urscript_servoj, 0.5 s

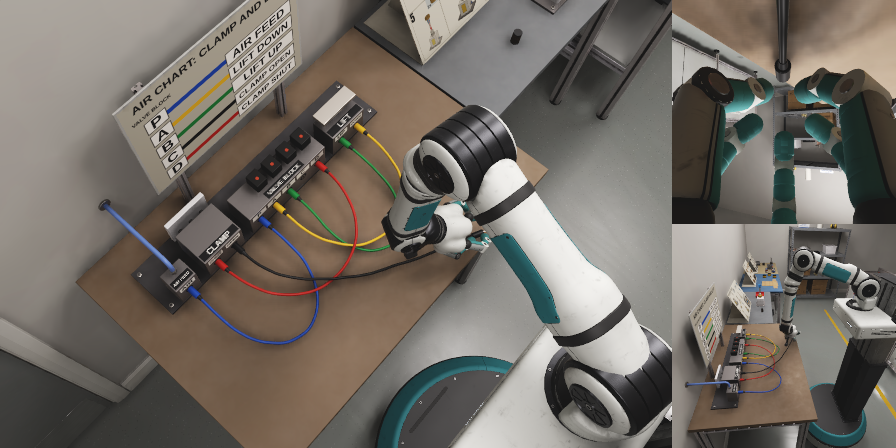R joints 11 64 111 109 -48 -41, 380 -239 903, -32 -66 -68, 28 -75 59, 37, tips 0 -27 147, 26 -8 146, 15 21 146, -16 22 147, -25 -8 146. Torso joints 892. Base. Camera 240 367 2264, 25 -28 -93, -75 -66 0
servoj([0.1869, 1.1224, 1.9427, 1.9011, -0.8379, -0.7205])
rq_move(195)
set_thumb([0.000, -0.027, 0.147])
set_index([0.026, -0.008, 0.146])
set_middle([0.015, 0.021, 0.146])
set_ring([-0.016, 0.022, 0.147])
set_little([-0.025, -0.008, 0.146])
set_torso([0.892])
set_base([0.000, 0.000, 0.0000])

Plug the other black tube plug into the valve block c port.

servoj([0.1907, 1.1730, 1.9060, 1.8855, -0.8338, -0.7035])
rq_move(194)
set_index([0.026, -0.009, 0.146])
set_middle([0.016, 0.022, 0.146])
set_little([-0.026, -0.009, 0.146])
set_base([0.000, 0.000, 0.0001])
